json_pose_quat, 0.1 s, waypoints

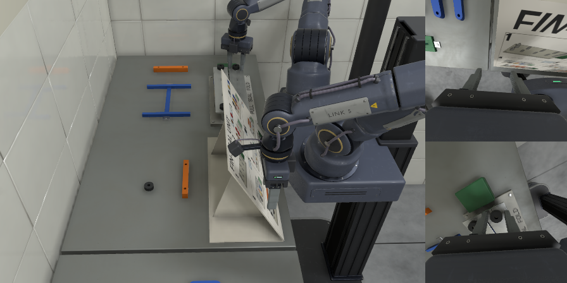R 271 -431 932, 0 0 -100, -92 39 0, 37. L 251 326 1044, 0 0 -100, 0 -100 0, 65. Base. Camera 405 976 1759, -2 -76 -65, -100 3 0
{"right": {"position": [0.271, -0.431, 0.932], "rotation": [0.001, 0.553, -0.833, 0.000], "gripper": 0.037}, "left": {"position": [0.251, 0.326, 1.044], "rotation": [0.001, 1.000, 0.000, -0.001], "gripper": 0.065}, "base": [0.000, 0.000, 0.000]}

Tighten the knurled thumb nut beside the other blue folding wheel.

{"right": {"rotation": [0.001, 0.554, -0.832, 0.001], "gripper": 0.040}, "left": {"position": [0.252, 0.327, 1.043]}, "base": [0.000, 0.001, 0.000]}
